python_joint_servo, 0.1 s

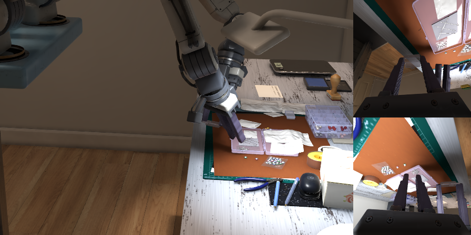R joints 2 55 102 89 24 -132, 809 -102 59, 38 40 -84, -72 69 1, 17. L joints -10 64 74 35 56 -129, 754 -15 64, -21 -45 -87, 91 -42 0, 38. Torso joints 703. Camera 745 -1398 583, -6 93 -35, 100 7 3
right.servo_j([0.033, 0.952, 1.776, 1.561, 0.426, -2.311])
right.gripper.move(0.017)
left.servo_j([-0.171, 1.115, 1.287, 0.615, 0.986, -2.248])
left.gripper.move(0.038)
torso.move(0.703)

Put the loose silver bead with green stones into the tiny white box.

right.servo_j([0.099, 1.024, 1.695, 1.494, 0.560, -2.396])
left.gripper.move(0.035)
